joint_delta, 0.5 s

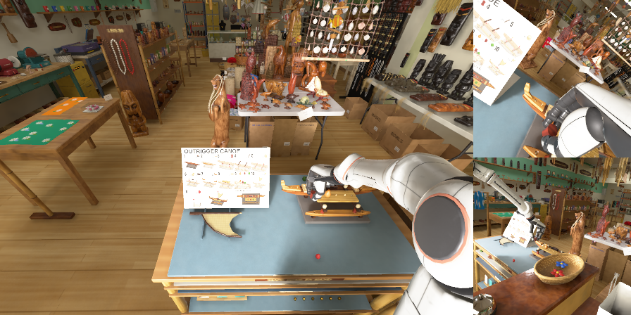R joints -3 14 113 27 23 -52, 653 95 171, 0 0 -100, 93 36 0, 13, tips 20 46 177, 33 81 178, 9 81 178, -14 61 80, -31 59 72. Torso joints 565. Base. Camera 21 190 804, 72 30 -62, 38 -92 0

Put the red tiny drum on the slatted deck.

R598607337506611361487t500508498i499496499m500496498r500500500l501500500 B500500500
